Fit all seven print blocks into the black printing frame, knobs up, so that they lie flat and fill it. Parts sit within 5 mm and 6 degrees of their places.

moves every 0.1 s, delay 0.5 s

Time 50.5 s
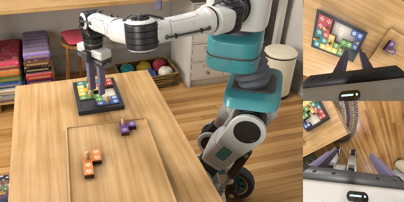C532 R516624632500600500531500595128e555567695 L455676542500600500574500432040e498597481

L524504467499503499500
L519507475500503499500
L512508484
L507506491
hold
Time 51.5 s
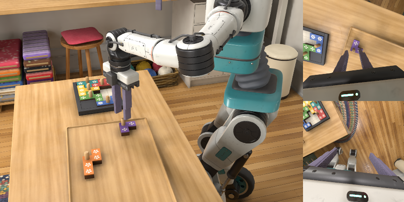C532 R516624631500600500531500595128e555567695 L480679509500600500566500425040e530599454

L500515500
L500508500
hold
hold
L500500500500500500472
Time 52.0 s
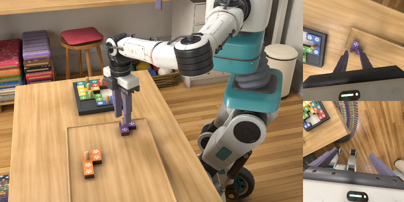C532 R516624631500600500531500595128e555567695 L480684509501600500566500425040e530600454

hold
hold
hold
hold
hold
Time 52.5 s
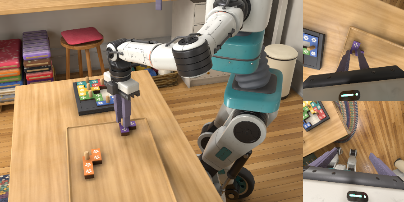C532 R516624631500600500531500595128e555567695 L480687509500600500566500425018e529600455

L500492500
L500483500
L499475501
L499471503500499500500
L497473508500492500500
L495479513499482500500
L493488518499471500500
L491495522500463500500
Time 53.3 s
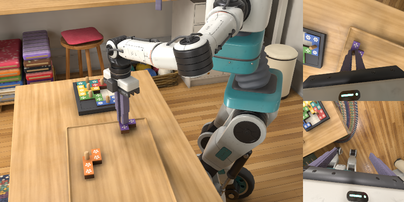C532 R516624631500600500531500595128e555567695 L480684509500600500566500425013e530600454

Re500501500 L490499524501460500500e477495513
L490500524501459500500e477494515
L490500524500459500500e478496515
L491500524500459500500e478497517
L491500524501458500500
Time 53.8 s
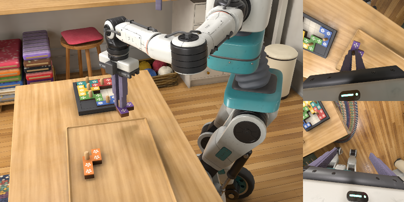C532 R516624631500600500531500595128e555567695 L478671514500600500583500444013e526599456

L490500524501458500500
L490500524500459500500
L491500524500459500500
L491500524500459500500e483496519
L491500524500459500500
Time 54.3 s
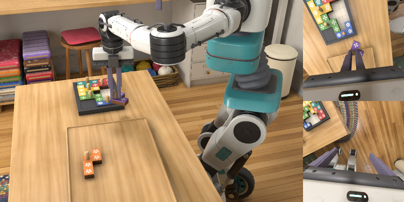C532 R516624631500600500531500595128e555567695 L473671527500600500598500517013e513596465

L490499523500459501500
L490500523501458501500
L490500524501458500500
L491500524500459500500e486496523
L491500524500459500500
